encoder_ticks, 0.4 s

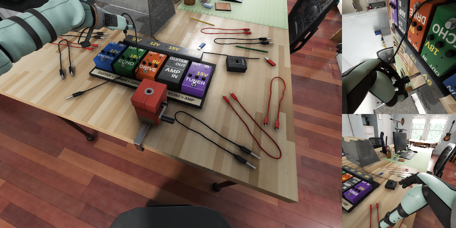R joints 97 131 -80 124 -67 44 -154, 441 -373 270, 18 62 -76, 96 -27 0, 81, tips 13 -10 103, 18 89 104, 3 90 105. L joints 92 49 -74 55 138 -34 -102, 786 157 157, 83 -4 -56, 4 100 0, 3, tips 15 -29 90, 15 -50 92, 5 -38 52. Torso joints 163. Base. Head -1 44. Camera 193 -3 472, 54 -2 -84, -2 -100 0
3156,3541,1141,3459,1284,2547,299,81,13,-10,103,18,89,104,3,90,105,3098,2604,1205,2671,3622,1663,887,3,15,-29,90,15,-50,92,5,-38,52,163,0,0,2048,2033,2549

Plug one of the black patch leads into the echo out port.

3156,3541,1141,3459,1284,2547,299,81,13,-10,103,18,89,104,3,90,105,3025,2604,1256,2706,3599,1728,810,1,15,-35,88,16,-44,89,5,-38,52,163,0,0,2048,2033,2549
